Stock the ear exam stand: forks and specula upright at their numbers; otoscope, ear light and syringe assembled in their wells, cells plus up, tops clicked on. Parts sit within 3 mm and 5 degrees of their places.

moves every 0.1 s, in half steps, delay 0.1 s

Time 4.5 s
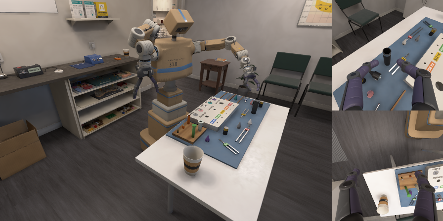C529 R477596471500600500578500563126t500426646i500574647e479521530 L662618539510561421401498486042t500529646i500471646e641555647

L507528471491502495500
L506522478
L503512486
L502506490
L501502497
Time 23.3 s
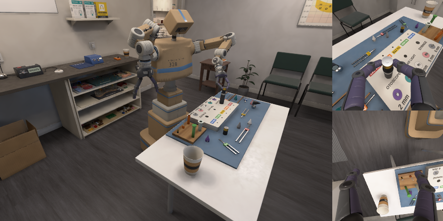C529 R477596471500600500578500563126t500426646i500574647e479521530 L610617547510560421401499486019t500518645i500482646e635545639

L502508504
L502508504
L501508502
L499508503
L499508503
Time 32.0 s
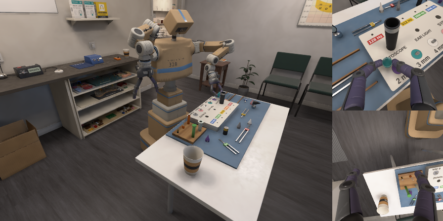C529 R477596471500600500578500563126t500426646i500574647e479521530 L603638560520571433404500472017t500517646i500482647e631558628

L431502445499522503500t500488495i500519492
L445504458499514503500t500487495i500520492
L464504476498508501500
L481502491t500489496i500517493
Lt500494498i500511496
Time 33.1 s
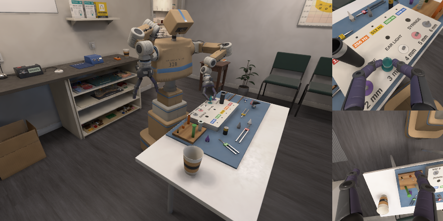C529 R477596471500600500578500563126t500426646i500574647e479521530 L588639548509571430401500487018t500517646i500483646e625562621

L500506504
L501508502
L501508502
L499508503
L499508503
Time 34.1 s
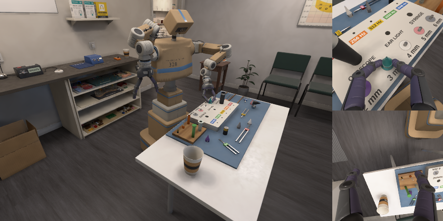C529 R477596471500600500578500563126t500426646i500574647e479521530 L588644548509571431401500487018t500517646i500482646e625565620

hold
Lt500497499i500505498
Lt500501500i500501500
Lt500502500i500498500
Lt500504500i500496500
Lt500506500i500495500
hold
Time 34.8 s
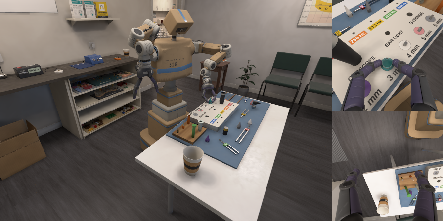C529 R477596471500600500578500563126t500426646i500574647e479521530 L588644548509571431401500487026t500521646i500478647e625565620

hold
hold
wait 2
L500490511
L500482520
L506466530498498501500
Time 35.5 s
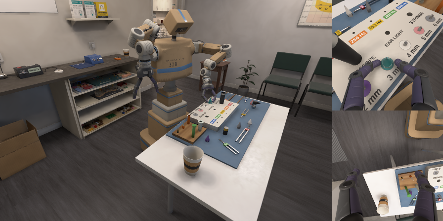C529 R477596471500600500578500563126t500426646i500574647e479521530 L588643549509571431401500487031t500524646i500476647e626564621

L518454536t500501500
L543444534497496499500
L563444525497494499500e537460556
L580446520496492500500e544466566
L590450518493490499500e544476577
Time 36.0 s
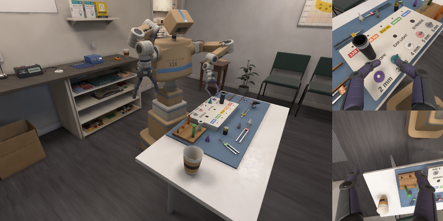C529 R477596471500600500578500563126t500426646i500574647e479521530 L598631556512570429401500484032t500525646i500476647e634554633

L596464520493490499500
L597480519493490499500
L599500518495490498500
L599518518495490498500
L602528519493490499500
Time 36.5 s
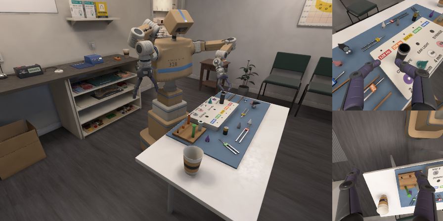C529 R477596471500600500578500563126t500426646i500574647e479521530 L624626560519566427403500475032t500525646i500476647e644558654

L604532518492490497500
L600530520492490497500
L599530518492490497500e507530541
L599532518492490497500e505524531
L599530518492492497500
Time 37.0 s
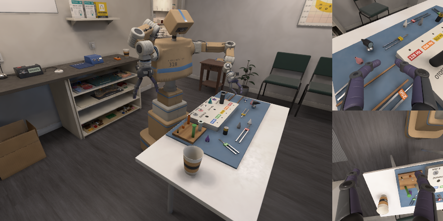C529 R477596471500600500578500563126t500426646i500574647e479521530 L651634564527561425406500466032t500525646i500476647e647567667

L595528518495492498500
L586526517496494500500
L564518512497496499500
L543512510
L519504505
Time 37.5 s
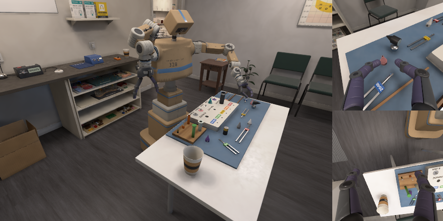C529 R477596471500600500578500563126t500426646i500574647e479521530 L673641568531558425408500461032t500525646i500476647e647571670

hold
hold
hold
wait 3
L497496499
hold
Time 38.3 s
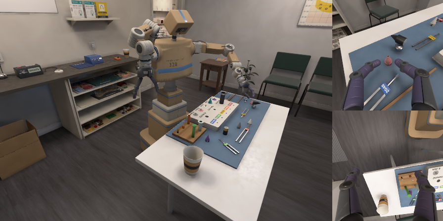C529 R477596471500600500578500563126t500426646i500574647e479521530 L674642568532558425408500461032t500525646i500476647e647572670

hold
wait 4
L499504498
L499514494
L503528488
L506534484
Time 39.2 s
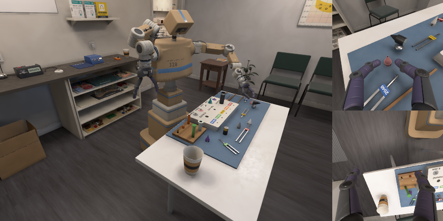C529 R477596471500600500578500563126t500426646i500574647e479521530 L674644567532558425408500461032t500525646i500476647e647573667

L505536482498502501500
L504530485
L504522489500500500500
L501510493
L499502498
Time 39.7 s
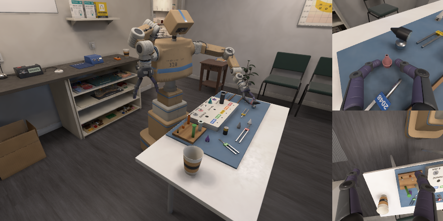C529 R477596471500600500578500563126t500426646i500574647e479521530 L676653563531558424408499462032t500525646i500476647e645579661

hold
hold
Lt500496500i500506500
hold
Lt500496500i500506500
Lt500496500i500506499
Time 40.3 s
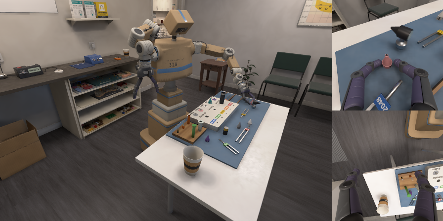C529 R477596471500600500578500563126t500426646i500574647e479521530 L676653562531558425408499462024t500522646i500481647e645579661

Lt500496500i500506500
Lt500498500i500502500
Lt500496498i500507497
Lt500491497i500514494
Lt500487495i500519491
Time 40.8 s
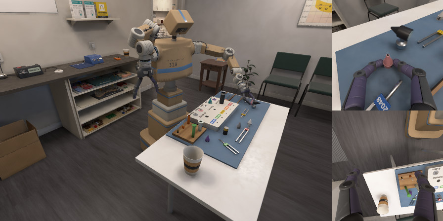C529 R477596471500600500578500563126t500426646i500574647e479521530 L676653562531558425408499462018t500519646i500484647e645579661

Li500518492
Lt500487495i500518492
Li500518493
hold
hold
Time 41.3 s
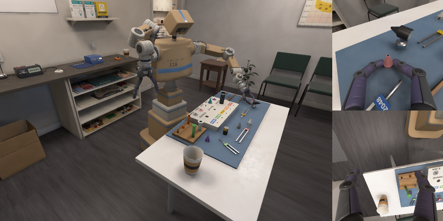C529 R477596471500600500578500563126t500426646i500574647e479521530 L676653562531558425408499462017t500518646i500485646e645579661

L496488500
L488476497500502500500
L469460489500504500500
L448450481500508500500
L429446472500510500500
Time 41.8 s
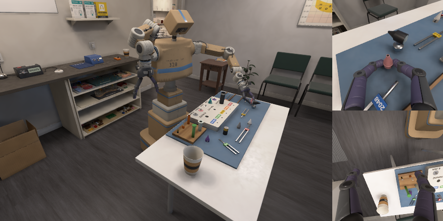C529 R477596471500600500578500563126t500426646i500574647e479521530 L672648561529558424407500464017t500518646i500485646e646575662

L413446466498514501500
L406448464498514501500
L406448464500514500500e495468467
L406446464500514500500
L405448462501516502500
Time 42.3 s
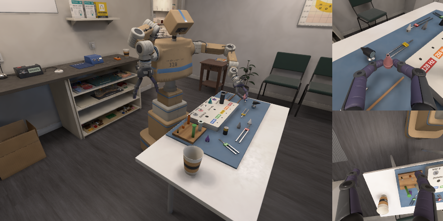C529 R477596471500600500578500563126t500426646i500574647e479521530 L649634551520557421403499475017t500518646i500485646e645567656

L409450465501514502500
L406448464500514500500
L405454462500514500500
L403464461500516500500
L401480462499516503500
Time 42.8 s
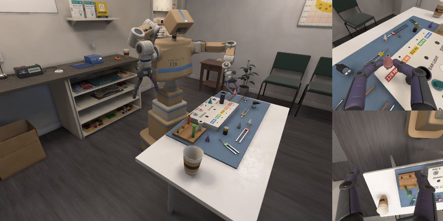C529 R477596471500600500578500563126t500426646i500574647e479521530 L625622541510558419401499487017t500518646i500485646e641561644

L402496464499516503500
L401510462498516501500e465506434
L401520462500514500500
L404528463500514500500
L404534463500514500500
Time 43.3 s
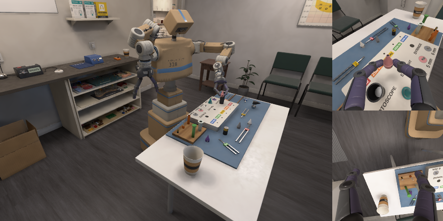C529 R477596471500600500578500563126t500426646i500574647e479521530 L598624531498558418400498501017t500518646i500485646e632563628

L404538465498514501500
L409538465498512501500
L410540467498510501500
L417536468498508501500
L437526479
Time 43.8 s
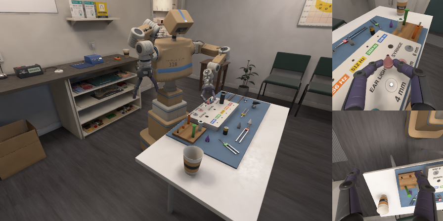C529 R477596471500600500578500563126t500426646i500574647e479521530 L574635520489557419401498511017t500518646i500485646e617572614

L458516488
L481506495
L494502501
hold
hold
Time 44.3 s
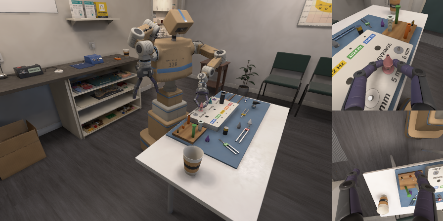C529 R477596471500600500578500563126t500426646i500574647e479521530 L566639517488557419401498513017t500518646i500485646e612575611

hold
hold
L502496504
L504496505
hold
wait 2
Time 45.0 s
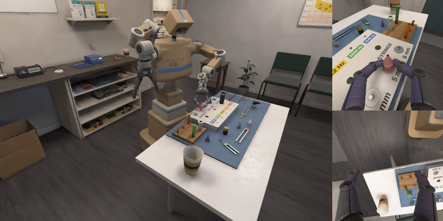C529 R477596471500600500578500563126t500426646i500574647e479521530 L567639518488557418401498513017t500518646i500485646e613575611

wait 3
L499498503502500499500
L499500503504500498500
L499504503504500498500
L500506504
L500510504
L501510502
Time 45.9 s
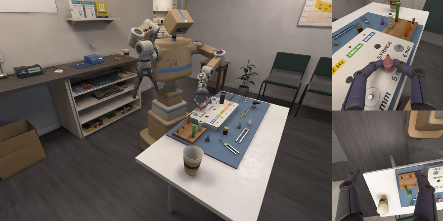C529 R477596471500600500578500563126t500426646i500574647e479521530 L566640518489559420401499513017t500518646i500485646e612575610

L501508502
L499508503
L500508504
L500506504
L502504504
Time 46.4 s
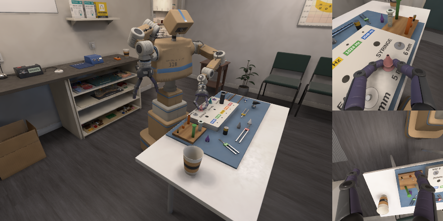C529 R477596471500600500578500563126t500426646i500574647e479521530 L566644518489559420401499513017t500518646i500485646e611577610

L501500502
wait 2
Lt500493498i500509497
Lt500499500i500501500
Lt500502500i500498500
Lt500504500i500496500
Lt500506500i500493500
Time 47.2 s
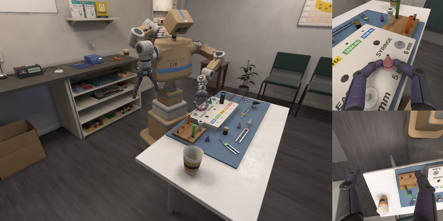C529 R477596471500600500578500563126t500426646i500574647e479521530 L566644518489559420401499513022t500521646i500482647e611577610

Lt500505500i500493500
Lt500502500
Li500496500
Lt500499500i500498500
Li500499500
Li500501500
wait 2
L501492508
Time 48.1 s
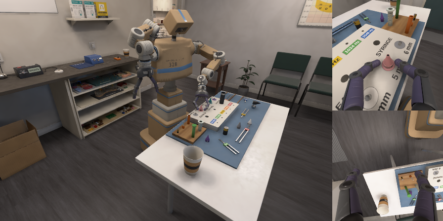C529 R477596471500600500578500563126t500426646i500574647e479521530 L566644518489559420401499513032t500524646i500476646e611577610

L503484516
L504470524
L502458530
L502448525t500496499i500506499
L502446521t500497500i500503500
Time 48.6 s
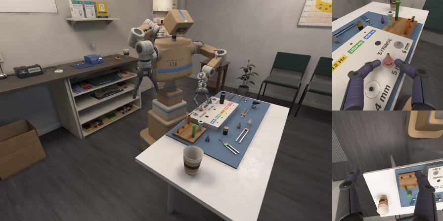C529 R477596471500600500578500563126t500426646i500574647e479521530 L567638523489559420401499513031t500524646i500476646e616572613

L503450512t500496499i500506498
L501464506t500501500i500499500
L499480503t500500501i500499501
Lt500501501
hold
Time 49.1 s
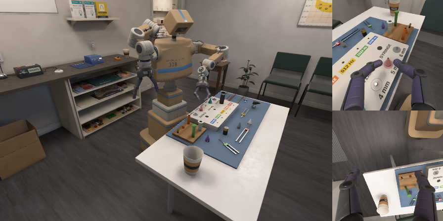C529 R477596471500600500578500563126t500426646i500574647e479521530 L567629524489559420401499513026t500522646i500479646e617567613

hold
B501499500
B504494500
B511483500
B519471499
B526461499
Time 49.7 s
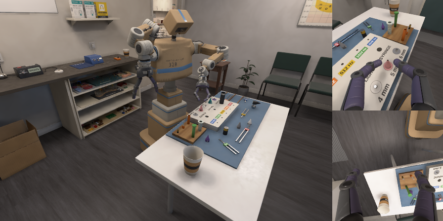C529 R476595467500600500578500563126t500426646i500574647e477521522 L566629520489558420401498513026t500522646i500479647e615567606

B531453498
B534449498
L500496504499500498500 B534449498
B532452499
B527460499
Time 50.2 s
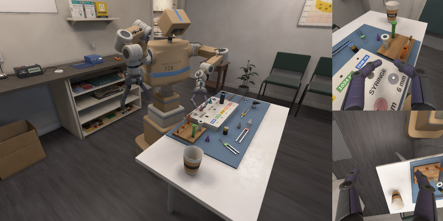C529 R465596437500600501578500562126t500426646i500574647e467521494 L556629490489559420401499513026t500522646i500479647e605567577

B520470499
B512481499
hold
hold
hold
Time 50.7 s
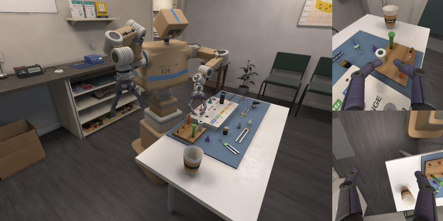C529 R461596425500600500578500562126t500426646i500574647e464520485 L551629478489559420401499514026t500522646i500479647e603567567

hold
hold
hold
L499496503
hold
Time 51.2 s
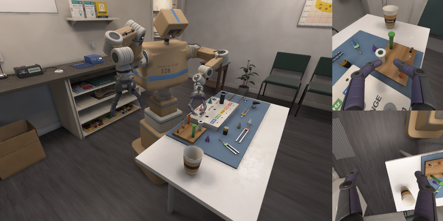C529 R461596425500600500578500562126t500426646i500574647e463521484 L551629478489559420401499514026t500522646i500479647e602567567

hold
hold
L491498510504508498500
L483500521510516498500
L472506532515526495500
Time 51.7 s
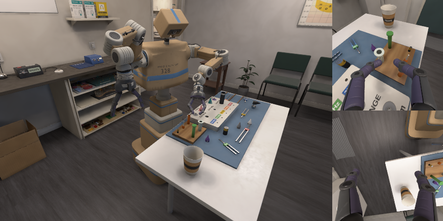C529 R461596425500600500578500562126t500426646i500574647e464521484 L550630480485561423402500519026t500522646i500479647e602566567

L464510537519532494500
L469510535517528495500
L479508527512518497500
L489504516506510499500
hold
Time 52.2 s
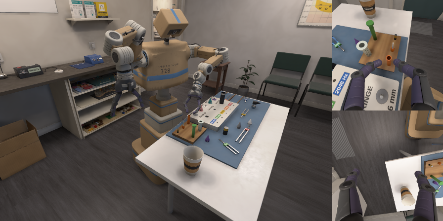C529 R461596425500600500578500562126t500426646i500574647e464521484 L543633487473571435407499538026t500522646i500479647e602563566

hold
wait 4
L498498501
hold
hold
hold
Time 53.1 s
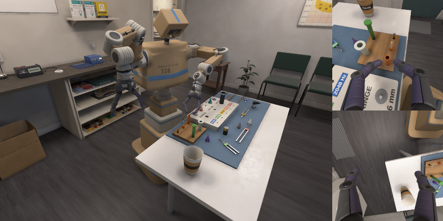C529 R461596425500600500578500562126t500426646i500574647e464521484 L542633486473571435408499538026t500522646i500479647e601563566

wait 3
L498506501499500498500
L496516495
L493528490
L494532485
L495526489
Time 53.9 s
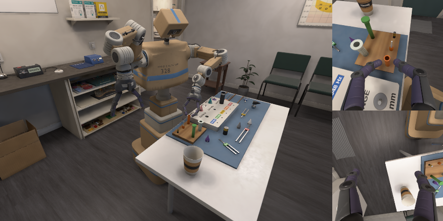C529 R461596425500600500578500562126t500426646i500574647e464521484 L541638484473571435408500538026t500522646i500479647e599567564

L498516494
L499506498
hold
hold
Lt500495500i500505500
hold
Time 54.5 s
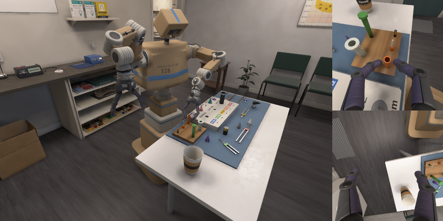C529 R461596425500600500578500562126t500426646i500574647e464521484 L541641483473571435408500538026t500522646i500479647e598569564

Lt500495500i500505500
Lt500495500i500505500
Lt500495500i500505500
Lt500495500i500506500
Lt500493497i500512495
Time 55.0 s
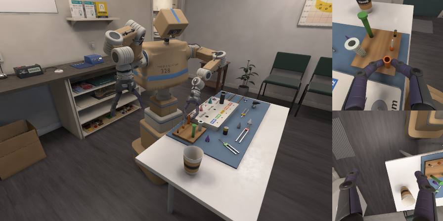C529 R461596425500600500578500562126t500426646i500574647e464521484 L541641483473571435408500538013t500514647i500485647e598569564

Lt500485492i500523488
Lt500479488i500531481
Li500530483
Lt500479489i500530483
Lt500479490
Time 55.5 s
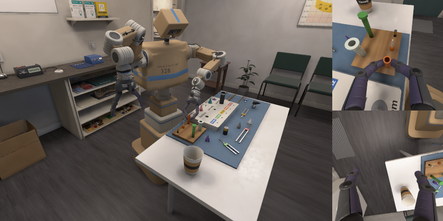C529 R461596425500600500578500562126t500426646i500574647e464521484 L541641483473571435408500538009t500513645i500487646e598569564

hold
L500494504
L500486504
L502476504
L504460505500498500500
L511448510500496500500
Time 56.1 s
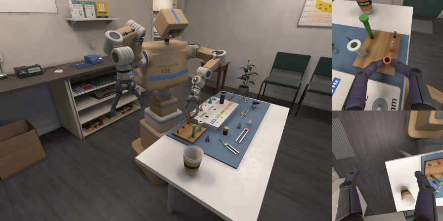C529 R461596425500600500578500562126t500426646i500574647e464521484 L541637483473571435407500538009t500513646i500487646e598566564

L526448524500490500500
L544454537500486500500
L562466552500480500500
L574476561502476499500
L579484566502474499500
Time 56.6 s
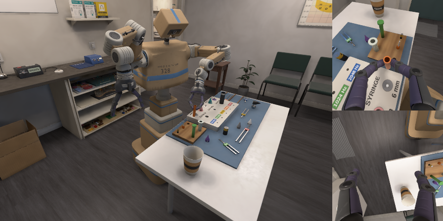C529 R461596425500600500578500562126t500426646i500574647e463521484 L554627493483571432403500524009t500513646i500487646e608557572

L579490566502474499500
L578496564502472499500
L581500565502472499500
L581506567499472498500
L580510564499474498500e533496551
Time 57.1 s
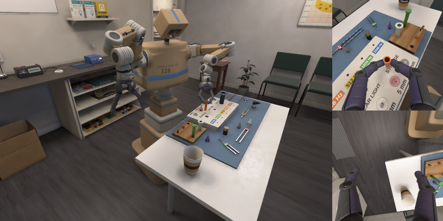C529 R461596425500600500578500562126t500426646i500574647e463521484 L575626510500571430400500500009t500513646i500487646e619555585

L574514561502478499500
L568514556502482499500
L551512543502488499500
L534508529
L515502515500498500500
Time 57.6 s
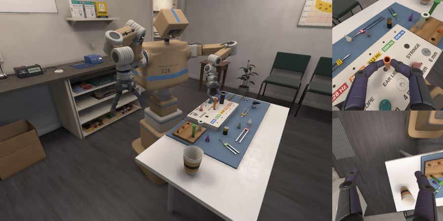C529 R461596425500600500578500562126t500426646i500574647e463521484 L590630522510572431401501487009t500513646i500487646e626556598

hold
hold
hold
hold
L501498502
L499502503499500498500
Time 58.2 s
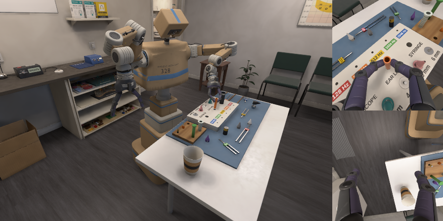C529 R461596425500600500578500562126t500426646i500574647e463521484 L591630522510572431401501487009t500513646i500487646e627557599

L499506503
L498510501
L499510503
L499510503
L499508503
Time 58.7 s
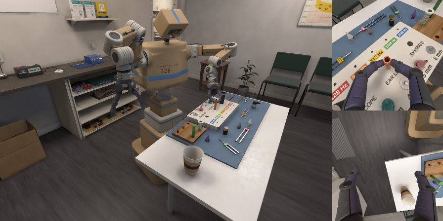C529 R461596425500600500578500562126t500426646i500574647e463521484 L591633522510572431401501487009t500513646i500487646e627559599

L499508503
L499510503
L499510503
L499510503
L501508502
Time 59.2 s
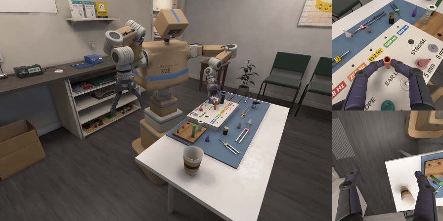C529 R461596425500600500578500562126t500426646i500574647e463521484 L591636522510572431401501487009t500513646i500487646e627562599

L501508502
L499508503
L499508503
L499508503
L499504503
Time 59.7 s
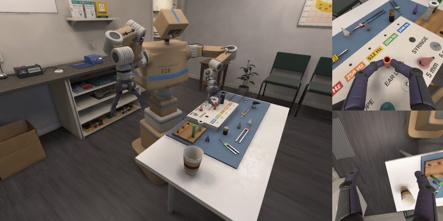C529 R461596425500600500578500562126t500426646i500574647e463521484 L591639522510572431401501487009t500513646i500487646e627565599

L499500503
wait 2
Lt500489495i500516493
Lt500501500i500501500
Lt500502500i500498500
Lt500504500i500496500
Lt500505500i500494500
